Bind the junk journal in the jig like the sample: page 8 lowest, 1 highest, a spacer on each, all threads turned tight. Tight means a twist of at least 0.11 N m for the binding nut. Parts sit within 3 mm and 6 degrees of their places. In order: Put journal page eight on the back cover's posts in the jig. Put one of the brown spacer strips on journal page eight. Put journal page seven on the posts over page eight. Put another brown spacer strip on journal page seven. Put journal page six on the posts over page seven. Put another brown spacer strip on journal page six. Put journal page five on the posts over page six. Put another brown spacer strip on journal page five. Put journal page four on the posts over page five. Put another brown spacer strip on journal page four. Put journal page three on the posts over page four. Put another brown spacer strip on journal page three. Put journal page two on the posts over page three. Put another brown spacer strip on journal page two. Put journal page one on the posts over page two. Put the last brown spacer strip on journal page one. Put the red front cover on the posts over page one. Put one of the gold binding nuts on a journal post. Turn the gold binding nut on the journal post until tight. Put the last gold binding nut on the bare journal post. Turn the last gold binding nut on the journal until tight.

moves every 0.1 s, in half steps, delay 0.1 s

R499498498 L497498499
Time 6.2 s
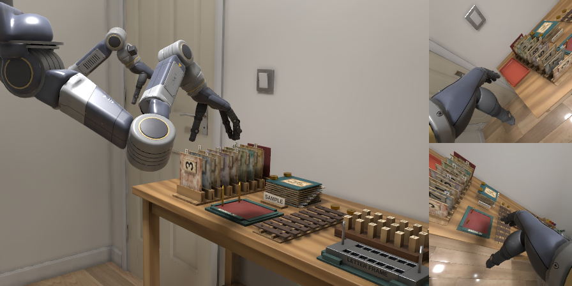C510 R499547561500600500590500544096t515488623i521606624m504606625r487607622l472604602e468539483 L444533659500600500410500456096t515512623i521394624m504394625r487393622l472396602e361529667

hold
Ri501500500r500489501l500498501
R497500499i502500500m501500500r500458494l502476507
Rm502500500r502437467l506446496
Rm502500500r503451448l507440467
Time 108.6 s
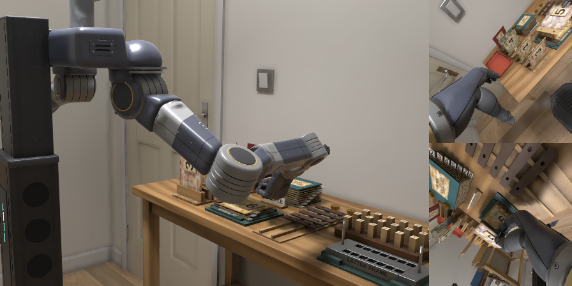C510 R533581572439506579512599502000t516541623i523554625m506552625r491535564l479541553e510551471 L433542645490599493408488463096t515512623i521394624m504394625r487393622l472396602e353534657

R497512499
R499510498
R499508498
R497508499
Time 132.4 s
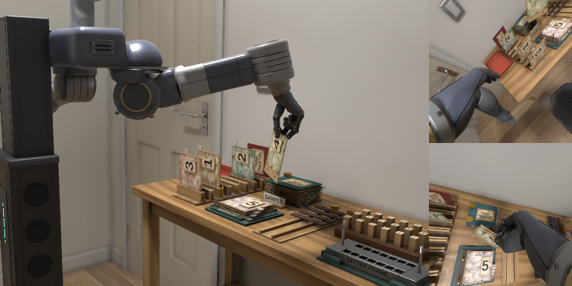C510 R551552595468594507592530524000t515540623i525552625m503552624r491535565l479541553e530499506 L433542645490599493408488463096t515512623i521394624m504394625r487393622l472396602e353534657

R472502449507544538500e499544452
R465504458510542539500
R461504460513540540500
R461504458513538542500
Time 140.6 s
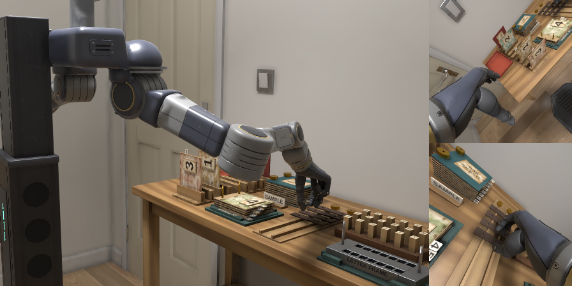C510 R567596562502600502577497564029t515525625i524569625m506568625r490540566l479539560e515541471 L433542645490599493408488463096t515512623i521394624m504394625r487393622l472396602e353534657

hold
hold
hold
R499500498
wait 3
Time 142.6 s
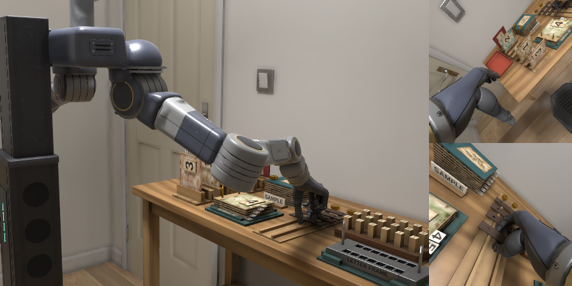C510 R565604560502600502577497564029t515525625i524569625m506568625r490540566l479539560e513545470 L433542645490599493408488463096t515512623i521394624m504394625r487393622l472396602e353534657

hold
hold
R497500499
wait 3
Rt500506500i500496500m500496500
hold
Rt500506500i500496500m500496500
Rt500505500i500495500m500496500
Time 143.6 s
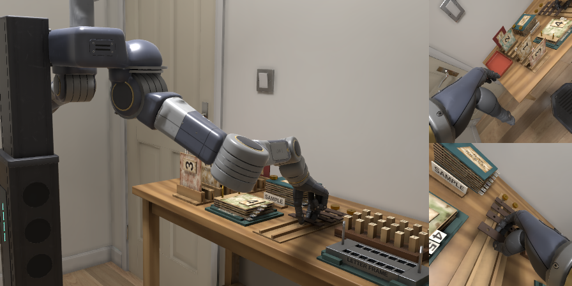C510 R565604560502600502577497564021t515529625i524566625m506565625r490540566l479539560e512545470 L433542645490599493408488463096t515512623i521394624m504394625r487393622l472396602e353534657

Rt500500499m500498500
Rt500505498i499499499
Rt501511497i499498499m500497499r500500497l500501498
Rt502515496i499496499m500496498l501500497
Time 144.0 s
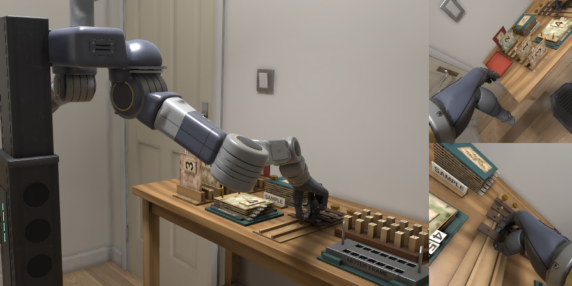C510 R565604560502600502577497564019t515530624i524564625m506564625r490540566l479539559e512545470 L433542645490599493408488463096t515512623i521394624m504394625r487393622l472396602e353534657

R500492500i499494499m500495498r500500497l501501497
R498480501t501512497i499493498m500494497r500500497l501501497
R494454502500498500500r500500497e511472495
R491420504500492500500r500500497l500500498e516450491
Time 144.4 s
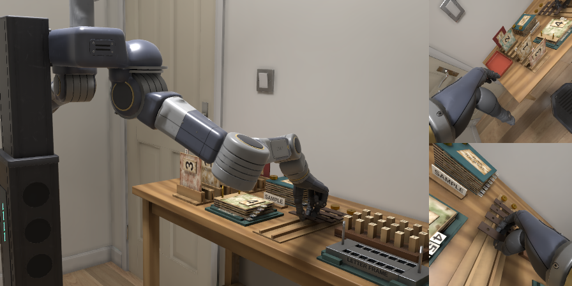C510 R565599561502600502577497564018t515532624i523564625m506564625r490540561l479540555e514543470 L433542645490599493408488463096t515512623i521394624m504394625r487393622l472396602e353534657

R478406514500482500500r500500497l500500498e517444493
R459416526500466500500
R446442536500454500500r500501497l500501498
R441472540500448500500
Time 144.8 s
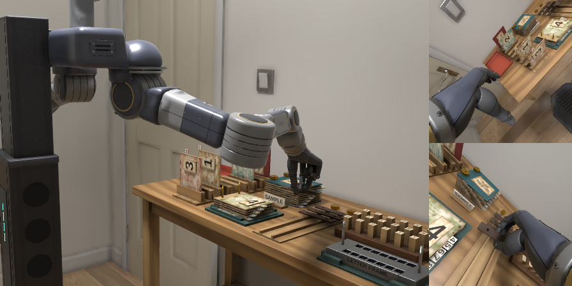C510 R557581566502600502559497581018t515531624i523564625m506564625r490540558l479540553e516533469 L433542645490599493408488463096t515512623i521394624m504394625r487393622l472396602e353534657

R437490542500444500500
R437498542500444500500r499501499l500501499e514504522
R437500542500446500500e517506530
R439500541500446500500e518510532
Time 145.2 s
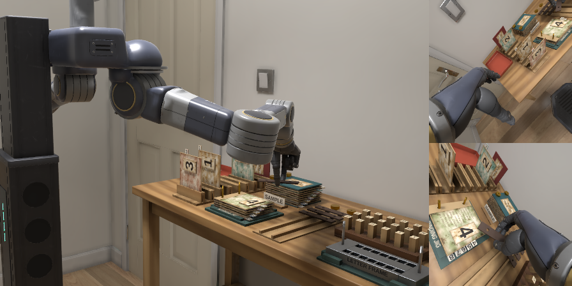C510 R543580576501600502521498598018t515531624i523564625m506564625r490542556l478542551e519533474 L433542645490599493408488463096t515512623i521394624m504394625r487393622l472396602e353534657

R437500542501446502500r500502499e521510539
R437500542501446502500e521510545
R439498541500444500500e522512552
R439498541500444500500e522512556
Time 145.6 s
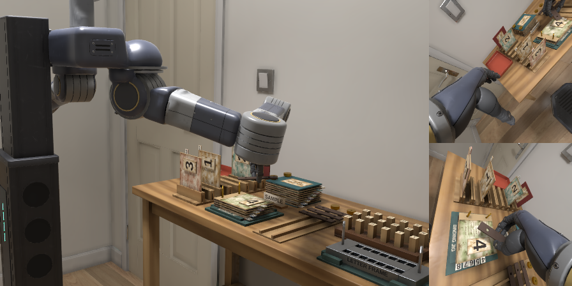C510 R531580584500600502484498599018t515531624i523564625m506564625r490543556l478542551e523535480 L433542645490599493408488463096t515512623i521394624m504394625r487393622l472396602e353534657

R437500542502446499500e521508561
R437500542500446500500e520504563
R446502536500452500500e516504565
R457504527500464500500
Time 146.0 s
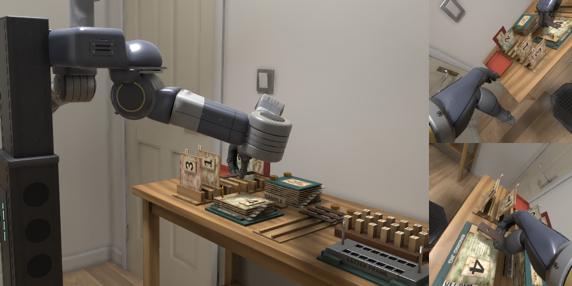C510 R518580593499600502445498584018t515531624i523564625m506564625r490543556l478542551e528536494 L433542645490599493408488463096t515512623i521394624m504394625r487393622l472396602e353534657

R472506516500476500500
R487508505
R496508500
R499508498
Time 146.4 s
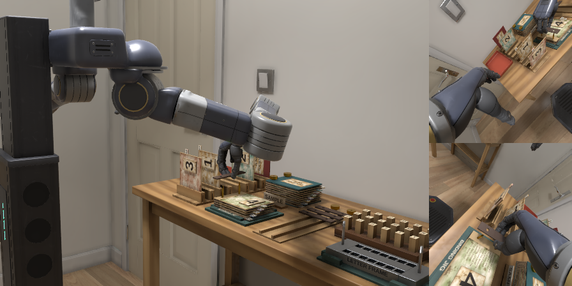C510 R513582597499600502434498575018t515531624i523564625m506564625r490543556l478542551e529538502 L433542645490599493408488463096t515512623i521394624m504394625r487393622l472396602e353534657

hold
R499502498
R499502498
hold
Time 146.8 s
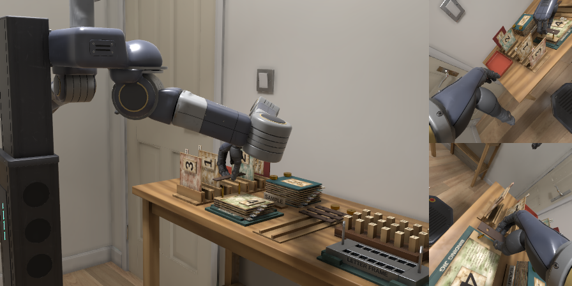C510 R513583597499600502434498575018t515531624i523564625m506564625r490543556l478542551e529538502 L433542645490599493408488463096t515512623i521394624m504394625r487393622l472396602e353534657

hold
hold
Rt500513496i500494498r500499502
hold
Rr500499502
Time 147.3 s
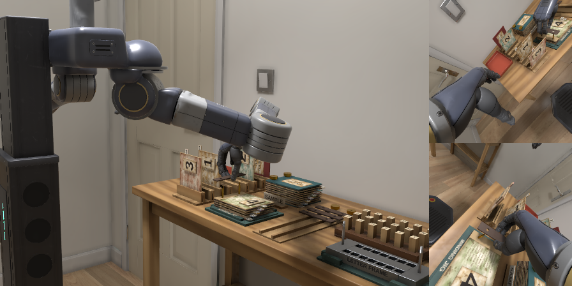C510 R513583597499600502434498575017t514532624i524564625m506564625r490542557l478542551e529538502 L433542645490599493408488463096t515512623i521394624m504394625r487393622l472396602e353534657

Rr500499502
Rt502512496
Rr500499501
hold
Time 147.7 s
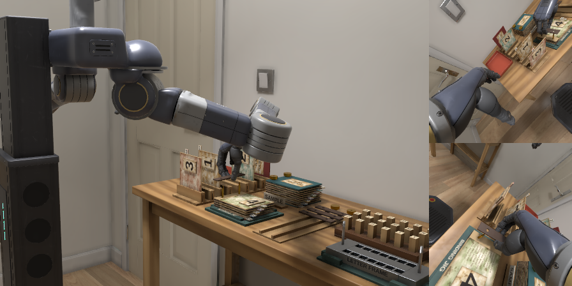C510 R513583597499600502434498575018t514532624i524564625m506564625r490541559l478542551e529538502 L433542645490599493408488463096t515512623i521394624m504394625r487393622l472396602e353534657

hold
hold
R499500498496500495500
R501502497490502491500
R501504497486504488500
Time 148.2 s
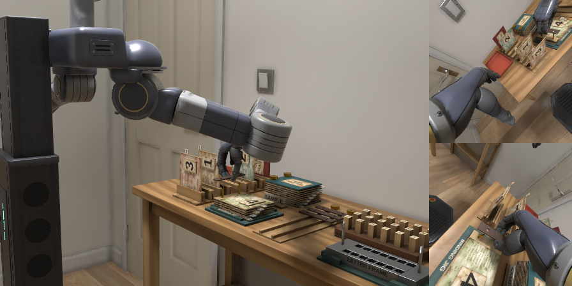C510 R513584597500600500434500575018t515532624i524564625m506564625r490541559l478542551e529537503 L433542645490599493408488463096t515512623i521394624m504394625r487393622l472396602e353534657

R501506497486504487500
R501508497488502488500e508474518
R501508497492502492500e505480517
R500508496494502496500
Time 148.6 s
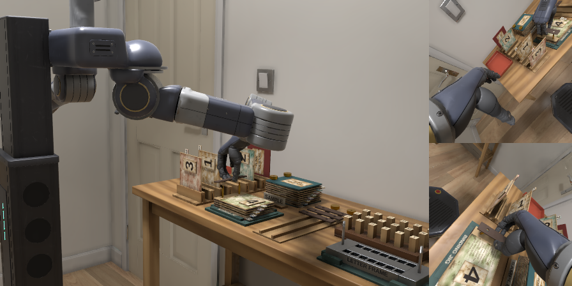C510 R514585596509599490436513576018t515532624i524564625m506564625r490541559l478542551e531532507 L433542645490599493408488463096t515512623i521394624m504394625r487393622l472396602e353534657

R498510496
R499510498
R499508498
R499508498
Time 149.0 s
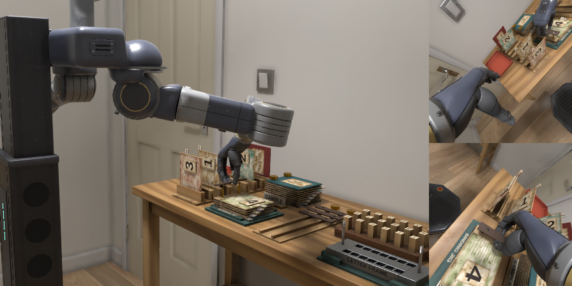C510 R514587596510599487437516576018t515532624i524564625m506564625r490541559l478542551e531531508 L433542645490599493408488463096t515512623i521394624m504394625r487393622l472396602e353534657

R499508498
R499508498
R497508499
R497508499
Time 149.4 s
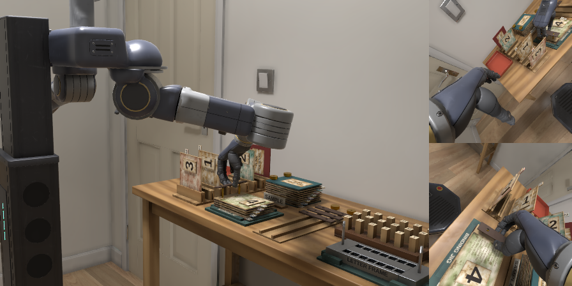C510 R514590596510599487437516576018t515532624i524564625m506564625r490541559l478542551e531533508 L433542645490599493408488463096t515512623i521394624m504394625r487393622l472396602e353534657

R499510498
R501514497507500506500
R502518495513500510500
R502520495515500511500
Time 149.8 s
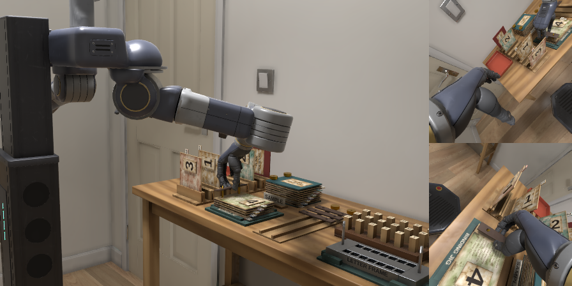C510 R514592596509599489437514576018t515531624i524564625m506564624r490541559l478542551e530535507 L433542645490599493408488463096t515512623i521394624m504394625r487393622l472396602e353534657

R502518495513500510500
R500510496509500505500
hold
R499502498500500500500t501510497r500499501
